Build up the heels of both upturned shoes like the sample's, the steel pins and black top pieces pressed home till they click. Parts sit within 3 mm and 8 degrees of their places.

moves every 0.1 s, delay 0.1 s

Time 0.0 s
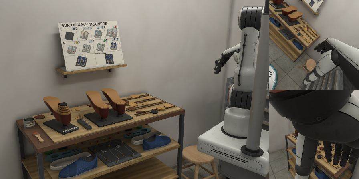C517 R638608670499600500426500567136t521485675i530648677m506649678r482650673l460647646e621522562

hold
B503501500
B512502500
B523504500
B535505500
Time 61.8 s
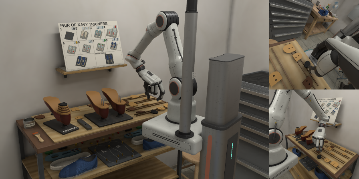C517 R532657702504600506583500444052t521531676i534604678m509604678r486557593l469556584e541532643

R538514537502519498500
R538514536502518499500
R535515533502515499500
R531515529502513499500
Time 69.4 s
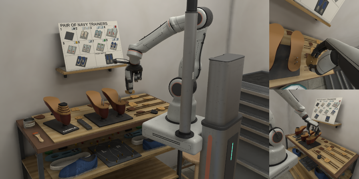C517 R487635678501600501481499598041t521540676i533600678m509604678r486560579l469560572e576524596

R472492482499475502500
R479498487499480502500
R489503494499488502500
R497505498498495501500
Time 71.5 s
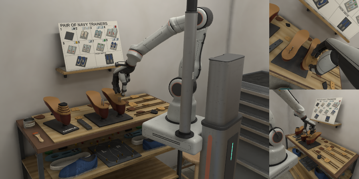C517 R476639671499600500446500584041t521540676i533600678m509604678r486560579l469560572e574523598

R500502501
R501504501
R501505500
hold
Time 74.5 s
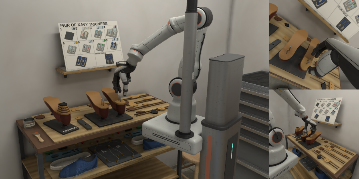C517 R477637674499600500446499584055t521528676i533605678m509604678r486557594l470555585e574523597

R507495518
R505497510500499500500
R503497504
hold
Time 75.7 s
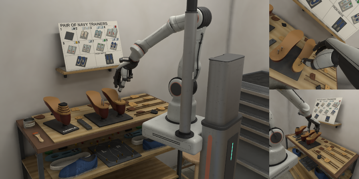C517 R480634682500600500444500583066t590575659i537665667m509660680r484570645l472558610e571523596

Rt483555459i500520484m498535475r495604484l476602500
Rt487522483i500511490m499505495r501543477l491550485
Rt496501501i501501500m500486512r501512490l500514490
Rt496488514i502484514m500422531r502470518l501491506
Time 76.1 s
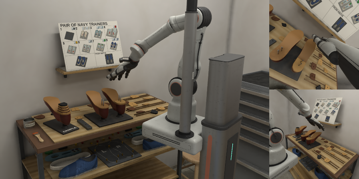C517 R480634682500600500444500583041t585644607i538701641m506712651r475697647l441662632e571523596

Rt483480522i504474522m501360495r507391516l510445517
Rt470473522i503465524m501366437r510357463l524396487
Rt467481512i501472516m500423418r508395422l525404444
Rt478488504i500481509r504462422l524451435
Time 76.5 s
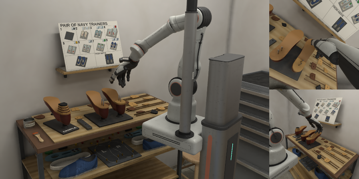C517 R480634682500600500444500583000t562621632i542670666m507561628r484566641l450575638e571523596

Rt492495501i499492504l508493458
Rt499496502m500501491l500500488
R501500501t500497502i500499501l500500495
R501499507t500498500l500500497
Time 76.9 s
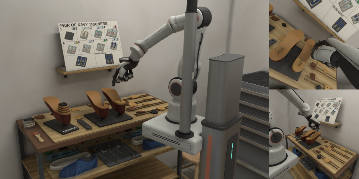C517 R480634682500600500444500583000t547613634i541657672m507556596r486553584l469553581e571523596

R502498515
R506500529t499499499
R510503541
R514509548
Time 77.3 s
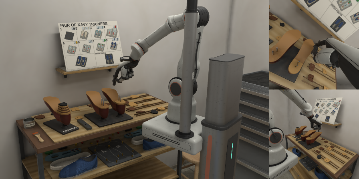C517 R482634691500600500443500582000t547611634i541656673m507557591r486553584l469553578e565522601

R517514549
R519517548
R520517546
R520517544
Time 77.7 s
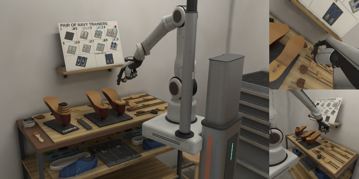C517 R488641712500600499443501582000t546610634i541656673m507557591r486553584l469553578e555522615

R520519544
R521521546
R522521547
R522521546
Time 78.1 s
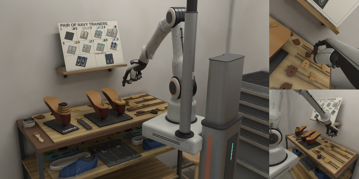C517 R496648730500600499443501582000t546610634i541656673m507557591r486553584l469553578e551525628

R522521546
R522521546502499500500
R522520546502496500500
R522520546501491500500
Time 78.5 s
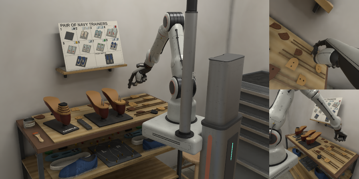C517 R507659753500600499442501581000t546610634i541656673m507557591r486553584l469553578e550534652

R521519546501486500500
R520519543502486500500
R518519537502488501500
R512517524502493501500
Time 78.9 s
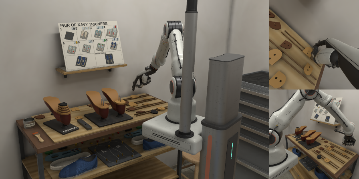C517 R516668773501600499428501569000t546610634i541656673m507557591r486553584l469553578e554549670

R506513511
R501506502
R499501499501500500500
hold
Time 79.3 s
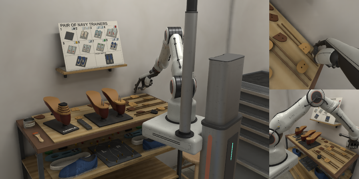C517 R518673778500600500425500566000t546610634i541656673m507557591r486553584l469553578e555552674

R500498499
R500499499
R499502498
R497505497
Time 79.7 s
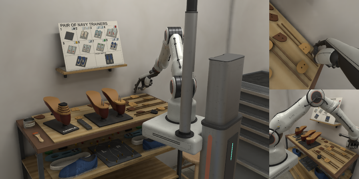C517 R518674778500600500425500566000t546610634i541656673m507557591r486553584l469553578e554553674

R495508495
R495510495
R497510496
R499507498
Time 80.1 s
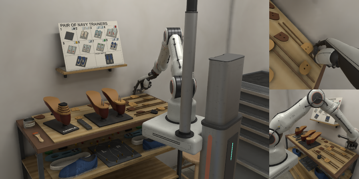C517 R516678776500600500425500566000t546610634i541656673m507557591r486553584l469553578e553554675

R500503495
R501500492
R501499489
R501499488i500499500
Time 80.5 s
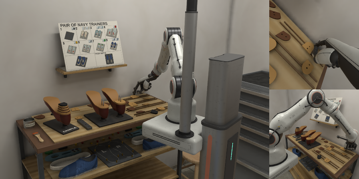C517 R516679774500600500425500566000t546610634i541657672m507557591r486553584l469553578e553553675

R501499487
R501499487
R500497489
R500495490
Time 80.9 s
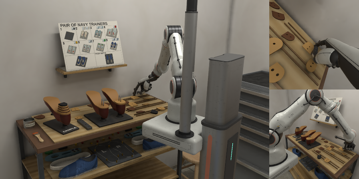C517 R516679769500600501425499566000t546610634i541656672m507557591r486553584l469553578e554550672

R501495489
R501495489
R501497489
R501498491
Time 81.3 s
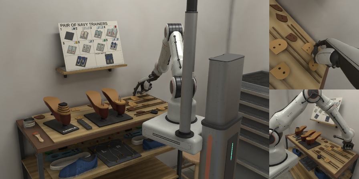C517 R516678765500600501425500566000t546610634i541656672m507557591r486553584l469553578e554547668

R500497495
R500494499
R500488499
R500483499
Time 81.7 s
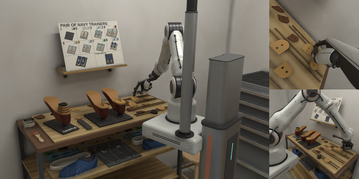C517 R516676764500600500425500566000t546610634i541656672m507557591r486553584l469553578e554546667

R500484498
R501490498
R501496498
hold
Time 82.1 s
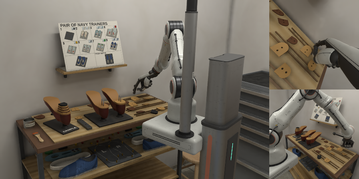C517 R517671763500600500425500566000t546610634i541656672m507557591r486553584l469553578e554543664

R500499499
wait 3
R500498498
hold
R500498498
hold
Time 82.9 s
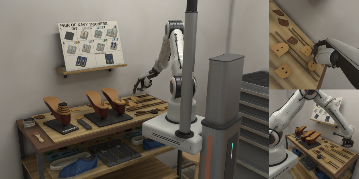C517 R516670763500600500425500566000t546610634i541656672m507557591r486553584l469553578e554543664

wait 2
R495499496
R489500491
R479501485
R469501480500500501500
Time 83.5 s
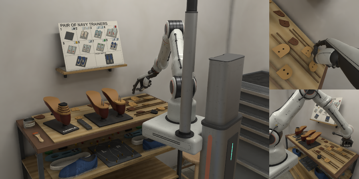C517 R513671761500600500425500566000t546610634i541656672m507557591r486553584l469553578e552542662

R463501475499499503500
R460501474498499505500
R459502473497499507500
R459502474496499508500
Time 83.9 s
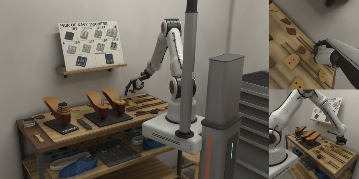C517 R496672750495600498424497565000t546610634i541656672m507557591r486553584l469553578e546540659

R459501475496500509500
R458500475496500509500
R458502475496499509500
R459503476497499508500
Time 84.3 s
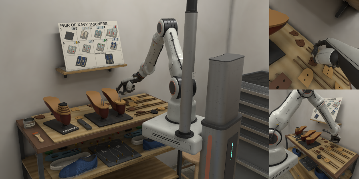C517 R477673739483598492425492565000t546610634i541656672m507557591r486553584l469553578e541540658

R464506479498500507500
R469508483498500506500
R481510489
R491509495
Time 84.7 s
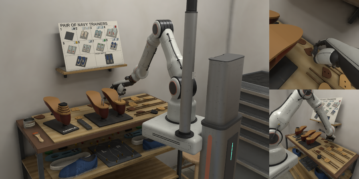C517 R463675731476596489425489565000t546610634i541656672m507557591r486553584l469553578e536542658

R499506498
R501501499500500501500
hold
hold
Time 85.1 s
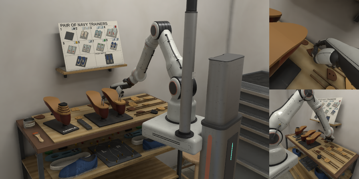C517 R460678730474596488425488565000t546610634i541656672m507557591r486553584l469553578e535543659

R498501497
R496503493
R494504490
R492504488
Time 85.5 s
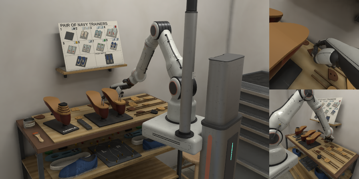C517 R459679728474596488425488565000t546610634i541656672m507557591r486553584l469553578e534544659

R492505488
R494506489
R496507493
R498507497
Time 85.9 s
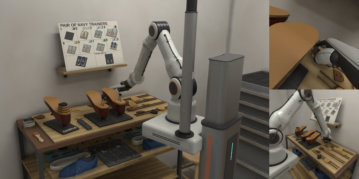C517 R455682723474596488425488565000t546610634i541656672m507557591r486553584l469553578e531544659

R500503499499500500500
R502499500
R503498501499500499500
R503497501498500498500
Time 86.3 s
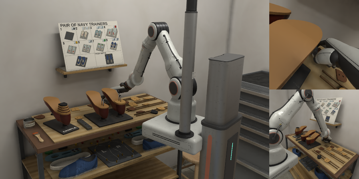C517 R455683723474596488425488565000t546610634i541656672m507557591r486553584l469553578e531545659

R503497501498500497500
R504497500
R503497500499500498500
R503497500498500498500
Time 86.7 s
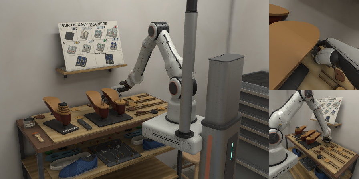C517 R457683723477596485425492565000t546610634i541656672m507557591r486553584l469553578e531544659

R503498500498500498500
R503498500498500498500
R503497500498500498500
R504497501499500498500
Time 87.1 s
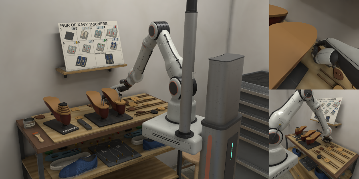C517 R458682723480596482425497566000t546610634i541656672m507557591r486553584l469553578e532544658

R505498501499500498500i499499500
R507498501
R509498502499500499500
R510498502
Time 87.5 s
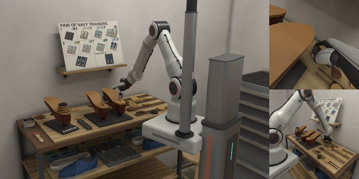C517 R460681724482597481424499566000t546610634i541656672m507557591r486553584l469553578e533543658

R506497501i499500501
R502494500
R505488505
R511483511i501500500
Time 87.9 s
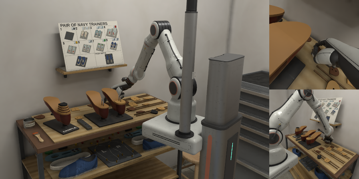C517 R463679725483597480424500565000t546610634i540656673m507557591r486553584l469553578e535542658

R515485515
R515491515
R510496509
hold
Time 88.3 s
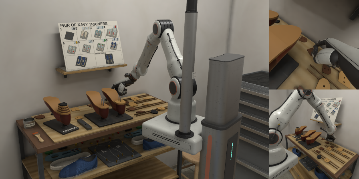C517 R468674731483596480424500566000t546610634i541656673m507557591r486553584l469553578e538542658

hold
hold
R496497497501499500500
R491497494502498501500
